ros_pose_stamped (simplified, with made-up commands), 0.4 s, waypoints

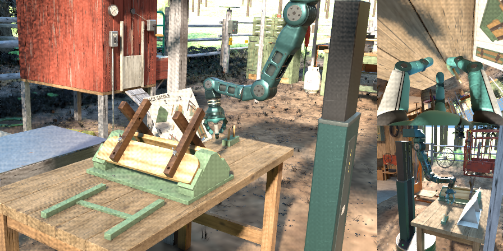R 458 -81 91, 10 -42 -90, 52 -75 41, 34, tips 0 -25 152, 22 12 153, -22 13 153. Base. Camera -481 1747 641, 50 -83 -25, -85 -52 4
pose: {position: {x: 0.4585, y: -0.0811, z: 0.0913}, orientation: {x: 0.935, y: 0.276, z: -0.010, w: 0.222}}
gripper: {position: 0.0337}
thumb: {thumb_x: 0.0000, thumb_y: -0.0252, thumb_z: 0.1523}
index: {index_x: 0.0215, index_y: 0.0124, index_z: 0.1525}
middle: {middle_x: -0.0220, middle_y: 0.0127, middle_z: 0.1527}
base: {forward: 0.0000, left: 0.0000, turn_left: 0.000}

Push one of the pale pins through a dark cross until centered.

pose: {position: {x: 0.4700, y: -0.1743, z: 0.1180}, orientation: {x: 0.788, y: 0.479, z: -0.065, w: 0.382}}
index: {index_x: 0.0220, index_y: 0.0123, index_z: 0.1526}
middle: {middle_x: -0.0218, middle_y: 0.0128, middle_z: 0.1527}
